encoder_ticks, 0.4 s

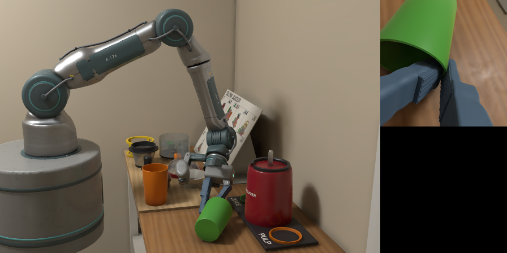R joints 20 58 104 -51 58 -18, 384 -299 39, -55 -50 -67, -67 74 0, 2. Torso joints 326. Camera -261 -1336 610, 48 84 -25, 87 -50 0
2272,2710,3233,1470,2704,1839,2,326

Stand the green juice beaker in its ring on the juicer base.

2284,2609,3287,1539,2657,1786,0,326
